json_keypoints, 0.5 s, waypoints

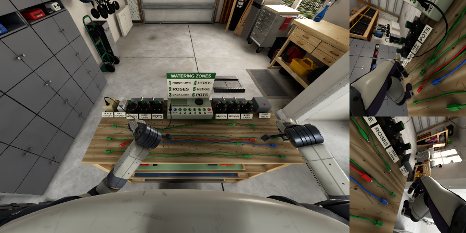R 408 -549 994, -5 -54 -84, 99 -14 4, 10, tips 17 29 107, 18 65 108, 6 44 74, -10 40 66, -21 39 59. L 409 199 990, -5 54 -84, -99 -15 -4, 9, tips 18 -30 106, 18 -64 108, 6 -43 74, -10 -41 66, -21 -39 60. Base. Head 0 53. Camera 124 0 1523, 60 0 -80, 0 -100 0
{"right": {"points": [413.4, -484.2, 1095.1, 392.9, -546.4, 993.4, 423.0, -550.8, 994.5], "thumb": [17.2, 28.9, 106.5], "index": [17.7, 65.0, 108.2], "middle": [5.8, 43.6, 74.4], "ring": [-9.7, 40.0, 65.8], "little": [-21.5, 39.4, 59.4]}, "left": {"points": [414.5, 134.5, 1090.7, 394.3, 196.6, 989.0, 422.9, 201.0, 990.2], "thumb": [17.7, -29.8, 106.2], "index": [17.8, -64.3, 108.2], "middle": [6.2, -43.3, 74.1], "ring": [-9.9, -40.7, 66.0], "little": [-21.1, -38.7, 59.7]}, "base": [0.0, 0.0, 0.000], "head": [-0.001, 0.926]}

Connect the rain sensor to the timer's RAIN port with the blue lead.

{"right": {"points": [397.6, -477.4, 992.5, 379.8, -571.0, 917.9, 410.5, -571.8, 917.9], "thumb": [17.1, 28.8, 106.5], "index": [18.0, 65.7, 108.5], "middle": [5.7, 43.7, 74.7], "little": [-21.3, 39.4, 59.5]}, "left": {"points": [403.5, 98.3, 994.3, 384.7, 192.1, 920.4, 413.5, 193.4, 920.3], "thumb": [17.7, -29.7, 106.2], "index": [17.7, -64.3, 108.1], "middle": [6.1, -43.4, 73.8], "ring": [-9.9, -40.8, 65.4], "little": [-20.8, -38.6, 59.8]}}
